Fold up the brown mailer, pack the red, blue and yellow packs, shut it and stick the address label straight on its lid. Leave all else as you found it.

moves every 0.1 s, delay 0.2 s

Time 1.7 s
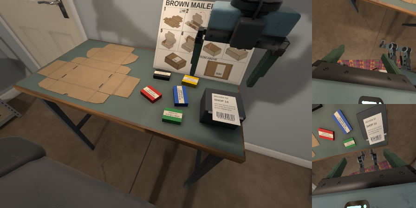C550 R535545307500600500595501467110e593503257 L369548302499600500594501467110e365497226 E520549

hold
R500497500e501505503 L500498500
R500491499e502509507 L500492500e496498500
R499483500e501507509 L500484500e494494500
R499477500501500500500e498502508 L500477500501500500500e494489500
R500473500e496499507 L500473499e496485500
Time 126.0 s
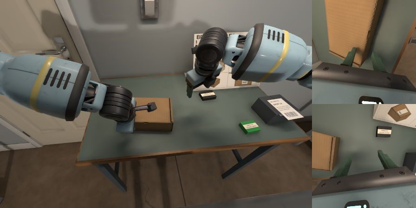C547 R551588349515594531583471547073e609539294 L474604326502593537497537407032e409517284 E494547

R562500483509484487500e550503452 L463489535481501494500
R559502483508485488493e543505450 L463493533481502494483
R553503484507486489500 L466495530483502495500
R549502485507486490493 L470494528485502496500
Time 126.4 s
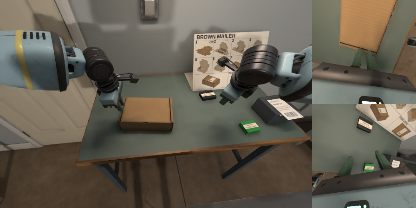C547 R578588341522585548562449560059e631540273 L459599340509599509498510401002e402523282 E494547

R552504484508486490500 L480498518490501498500
R558506482509485489493
R560507480509484488500 L499499501500500500500
R560507480509483487493e512506420
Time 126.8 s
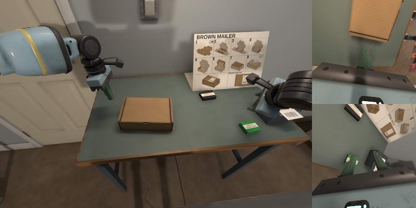C547 R601590334523574563539433564045e645544246 L450598348513599494496494400000e406530285 E494547

R560508481509483487500e503505423
R559509482509484488493e496503431
R559509481509484488500e492496440
R557511480509484488500e490493455
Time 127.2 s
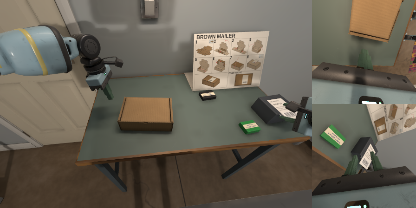C547 R627593326518560578509420560031e647546213 L450597348514599494496495400000e405529285 E494547

R538506487507489492500e494492474
R514502496e498497492
R501500501e500500499
Re500501500
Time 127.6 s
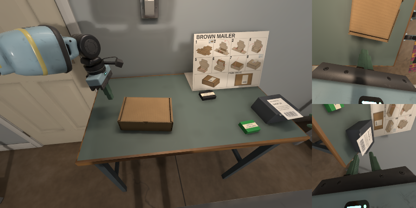C547 R644596320512551585490415552031e644544201 L450597348514599495496495400000e405529286 E494547

R499498500500500500500
hold
hold
R500500501
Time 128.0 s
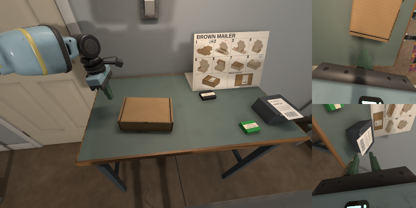C547 R644596320512551585490415552031e644543200 L450597348513599494496495400000e405529285 E494547

R501503502502500501497
R503509505508500502497
R504514508513500502500e496539495 Le500501500
R503516510514500503500
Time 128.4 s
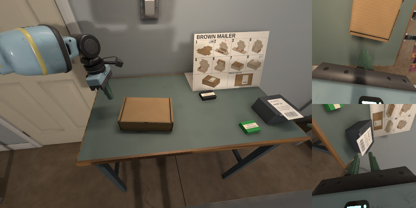C547 R645598321511547588491413548028e644548200 L450597348514599494496495400000e405529285 E494547

R501516513513499503500
R499514516512499502496
R497509520509500502500
R496505521506500501476
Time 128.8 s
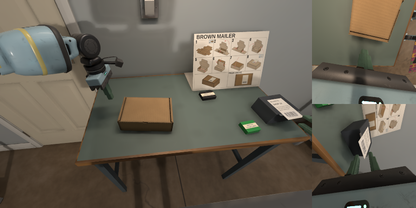C547 R645605326509529595494405529024e639569199 L450597348513599494496495400000e405529285 E494547

R497502514503500500500
R499500504501500500500
R500501501
hold
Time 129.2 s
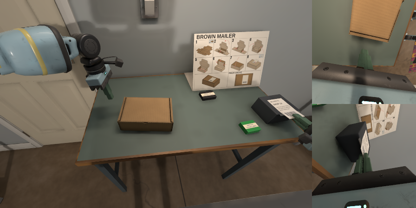C547 R644605332509522597495403523000e638577204 L450597348513599494496495400000e405530286 E494547

hold
R501493501496500500500e510478503
R501481501494500500500e517460506
R500468501e515458503
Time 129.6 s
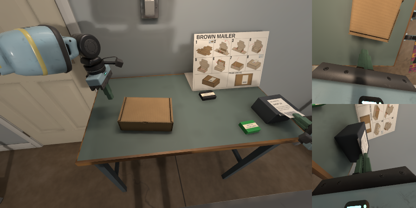C547 R644604332509524597495403524000e638575203 L450597348513599494496495400000e405530285 E494547

R496462500499500500500e510465500
R480465500501501500500e505480499
R463475500502502500500
R450486502502502500500
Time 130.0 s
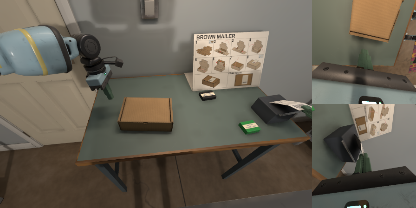C547 R641590332510526596495404527000e643561204 L450597348513599494496495400000e405530286 E494547

R443496504500502500500e505499523
R441500508500503500500e511482542
R442501511500503500500e512465561
R443500514500503500500e506460578
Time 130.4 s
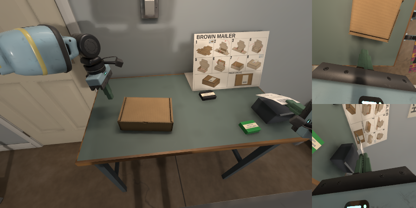C547 R617586334513525596496403526000e645559214 L450597348513599494496495400000e405529285 E494547

R442501516e494467585
R441501515500502500500e483483584 Le501501500
R441500513500503500500e475494579
R440502507
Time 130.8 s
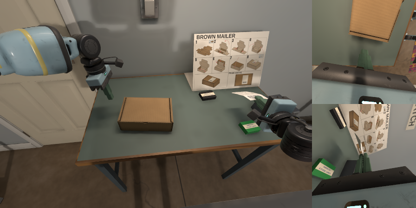C547 R592586340517524596497403525000e644545249 L450597348513599494496495400000e405529285 E494547

R440500503500502500500
R440500497500503499500
R440500492500503499500e446506560
R440500489500502500500e441509552
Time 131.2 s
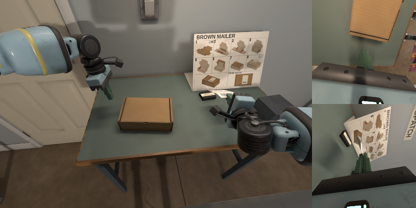C547 R562587341520525595498403526000e626548279 L450597348513599494496495400000e405529285 E494547

R444499489500502500500e440511542
R458501491500502500500e451505530
R472500494e462493520
R478501496e458467519
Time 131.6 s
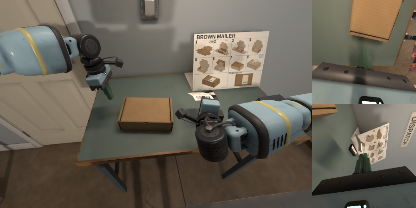C547 R542587337523525594499403526000e602551298 L450597348513599494496495400000e406529285 E494547

R480500497500501500500e453452518
R481499497e457462512
R475500496500502500500e452475508
R462500495500502500500e439477506
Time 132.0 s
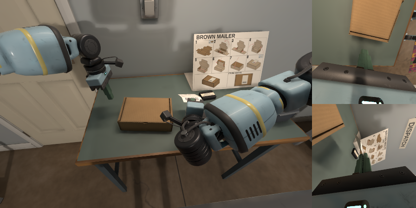C547 R533587335524525594499403526000e583536305 L450597348513599494496495400000e406529285 E494547

R449499496500502500500e432484502
R444501497499503500500e436496498
R445500499499503500500e443498494
R446502499499502500500e441494488
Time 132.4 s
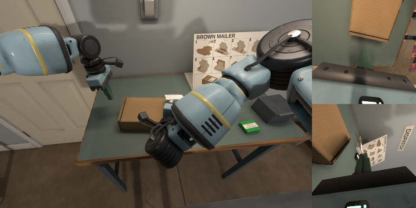C547 R513587334528524593500403525000e556530306 L450597348513599494496495400000e406529286 E494547

R455500500500501500500e449490485
R475499500e473492490
Re493498497
hold
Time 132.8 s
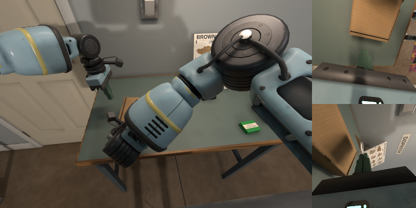C547 R495587333530525592501403526000e536527301 L450597348514599494496495400000e406529286 E494547

hold
hold
hold
hold
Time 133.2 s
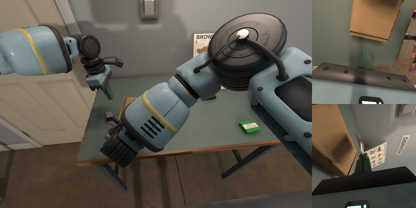C547 R495587333530525592501403526000e536527301 L450597348513599494496495400000e405529285 E494547

hold
R500510499 L519501502500500502500
R500520498 L538503504500500504500
R500524499499500500500 L547504505500500504500e541501514
R500523499 L546503506500500504500e542501510
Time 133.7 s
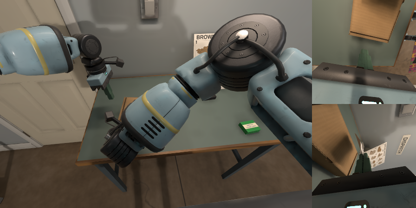C547 R495590333530525592501403526000e536530302 L456597349512599494496495400000e413530288 E494547

R499524498 L545503506500500504500e546504509
R499522499499500500500 L545503505500500504500
R500513500 L545503505500500504500
L544506505501500504500
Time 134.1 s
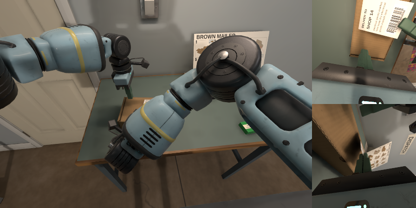C547 R494601332530526592501404527000e533537301 L478599352505600494497494400000e432532292 E494547

L533513504501500503500
L520521502
L509522501
L503518501
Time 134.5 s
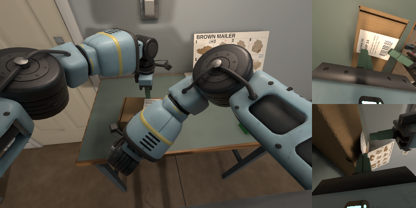C547 R494602332530526592501404527000e533538302 L492604353500600494497494400000e450539293 E494547

R500500500 L500509501
hold
hold
L500505501500500500500
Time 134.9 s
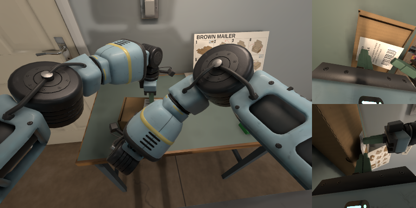C547 R494603333530526592501404527000e533538302 L493608354500600495497495400000e452542293 E494547

hold
hold
R500500499500501500513 L500505501500500500500
hold
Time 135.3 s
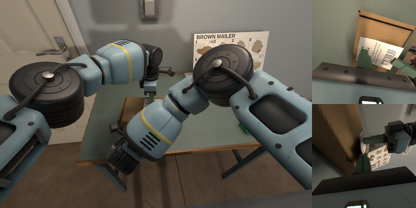C547 R494603333530526592501404527000e533538302 L493608354500600495497495400000e452542293 E494547

R500500499500500500500
hold
R500500496
R499498482
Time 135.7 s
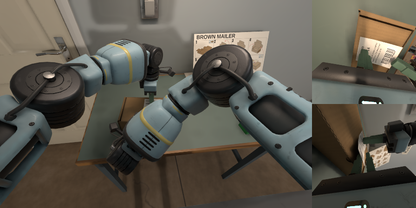C547 R495603333530526592501404527013e533538302 L493608354500600495498495400000e453542293 E494547

R499499469499500500500e490500496
R499509472495500500500e490504496
R499521484492500500500
R500527497490501500500
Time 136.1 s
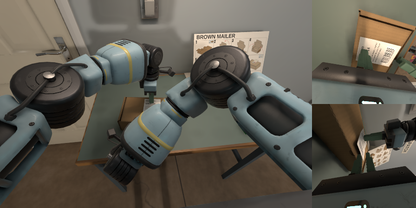C547 R494602323530528591501404529013e530539301 L493608354500600495498495400000e453542293 E494547

R501526505490501500500 L500505498
R501516505494500501500 L499505489498500500500e488493501
R500505502 L499506477495500500500e482490502
L499506469494501500500e478491502
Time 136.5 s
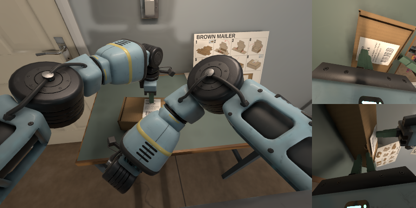C547 R494613322531540586501409542014e532544301 L493608353500600495498495400000e450540293 E494547

R500501502 L499506467493501500500e479493501
L499507467492500500500e483496501
L499507467492500500500e484496500
L499507466492500500500
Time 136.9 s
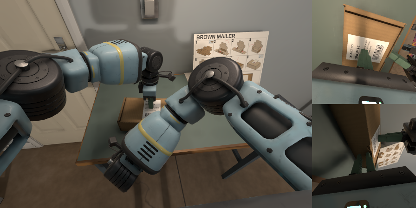C547 R494614322530540586502409542013e532544301 L492608343500599489497489401000e442536293 E494547

L499507467492500500500
L499506477
L499506488
hold
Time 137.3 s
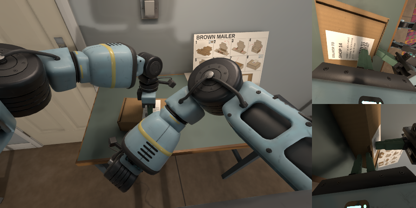C547 R494614322530541586502409542013e532544301 L492608331500598482497482402000e437534293 E494547

hold
R504496496498493503500 L498486501499500500500
R509492490495486507510 L492468509500500500521
R519488488492484510500 L475466517503500498500e480481496
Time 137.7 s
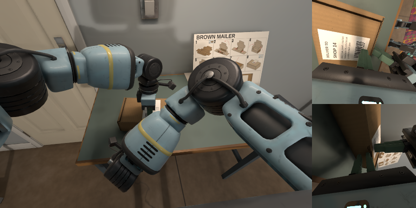C547 R495613321526542587501410543013e534543302 L492607331500598481497481402000e436533293 E494547

R529485492489485511527 L457479519503500496538e465485494
R542482502486490510500 L446487520503499495500e457491492
R552481512484496508525 L445490519504499495529e457496491
R557480516484499507500 L446489519505500496500e460499490
